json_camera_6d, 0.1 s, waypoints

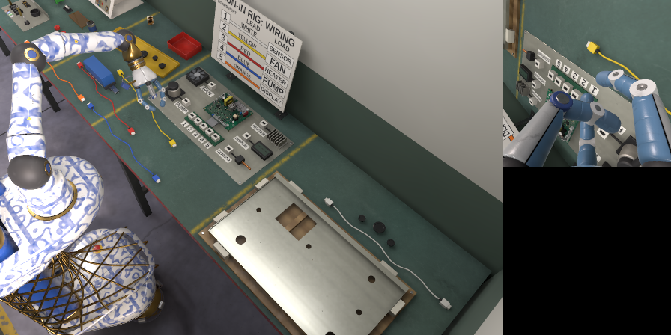R -347 -229 1559, 38 86 35, -39 -19 90, 31, tips 0 28 103, 18 11 147, -18 11 147. Base. Camera 2118, 0 -56 -83
{"arm": {"position": [-0.347, -0.229, 1.559], "rotation": [-0.838, 0.477, -0.263, -0.391, -0.190, 0.901], "gripper": 0.031, "thumb": [0.000, 0.028, 0.103], "index": [0.018, 0.011, 0.147], "middle": [-0.018, 0.011, 0.147]}, "base": [0.000, 0.000, 0.000]}

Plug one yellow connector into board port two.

{"arm": {"position": [-0.346, -0.227, 1.553], "rotation": [-0.835, 0.465, -0.296, -0.398, -0.137, 0.907], "gripper": 0.030, "thumb": [0.000, 0.028, 0.102], "index": [0.018, 0.011, 0.147], "middle": [-0.018, 0.011, 0.147]}, "base": [0.000, 0.000, 0.001]}
